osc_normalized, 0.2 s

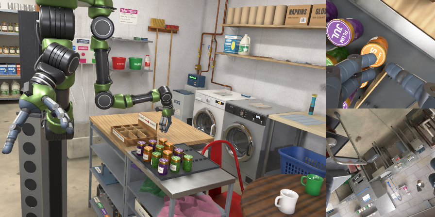R 287 -676 1304, 43 -70 -57, 88 19 43, 126, tips 0 -75 146, 12 74 147, -12 74 147. L 429 404 989, -5 -11 -99, 36 92 -12, 12, tips 0 15 145, 12 -14 146, -12 -14 146. Base. Camera 651 -1230 1549, -14 96 -25, 98 17 8

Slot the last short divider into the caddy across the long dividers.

[0.000, 0.000, 0.000, 0.000, 0.000, 0.000, -1.00, 0.000, 0.000, 0.000, 0.000, 0.000, 0.000, 0.000, 0.000, 0.000, 0.209, -0.144, -0.039, 0.002, -0.001, -0.224, 0.80, 0.000, 0.000, 0.000, 0.000, 0.000, 0.000, 0.000, 0.000, 0.000, 0.000, 0.000, 0.000]
